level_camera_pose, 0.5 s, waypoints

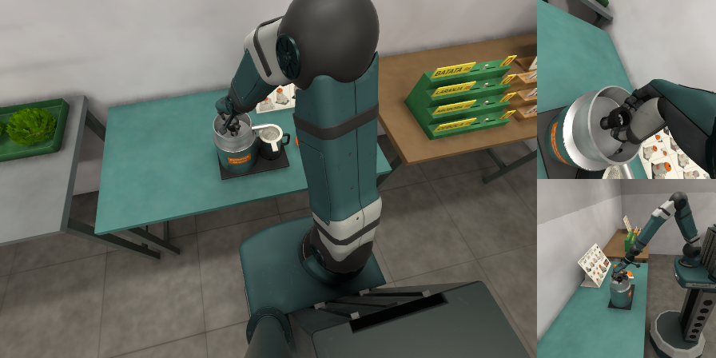R -125 618 534, 11 99 11, -67 0 75, 36, tips 16 20 124, 22 72 125, 4 71 125. Base. Head -14 63. Camera 848, 0 89 46, 100 0 0
R469655383511599511433500575036t500500500i500500500m500500500 B500500500 E500500

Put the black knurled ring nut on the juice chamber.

R469656383511599510434500575021t502520496i499488497m500493498
